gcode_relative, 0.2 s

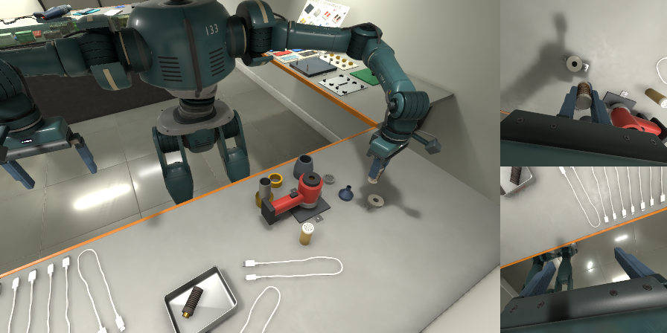R 332 -347 268, 0 0 -100, 0 -100 0, 110. L 492 403 145, 0 1 -100, 26 -97 -1, 25. Base. Camera 824 -105 642, -67 26 -69, 37 93 -1

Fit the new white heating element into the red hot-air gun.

T2 G91 G1 X-13.5 Y-37.9 Z27.2 A0.0 B0.0 C0.0 S13.7
